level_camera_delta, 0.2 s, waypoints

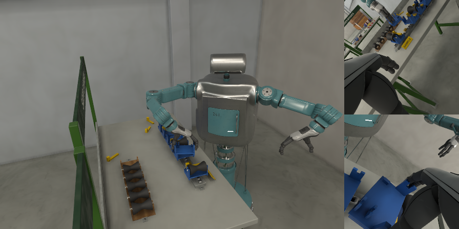R 30 682 1070, 0 100 -1, 100 0 0, 96, tips 15 -15 122, 21 110 122, 5 104 126. L 547 658 953, 0 100 0, 100 0 -4, 96, tips 15 22 118, 21 -115 119, 5 -115 120. Base. Camera 849, -2 42 91, 100 5 0

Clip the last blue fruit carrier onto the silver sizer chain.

R523515509500473500496t499508502i500492503m501493501 L500501500t500500500i500500500
